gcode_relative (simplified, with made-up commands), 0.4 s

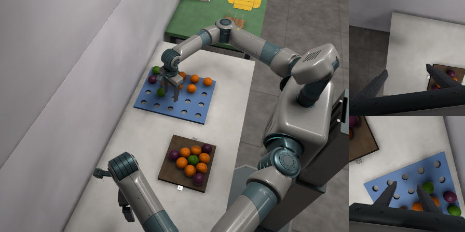R 624 -115 911, -1 0 -100, 92 -39 -1, 67. L 502 504 1073, 0 0 -100, 41 -91 0, 128. Camera 244 782 2079, 21 -54 -81, -92 -39 2

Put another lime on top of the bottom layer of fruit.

T1 G91 G1 X59.1 Y-39.2 Z-19.8
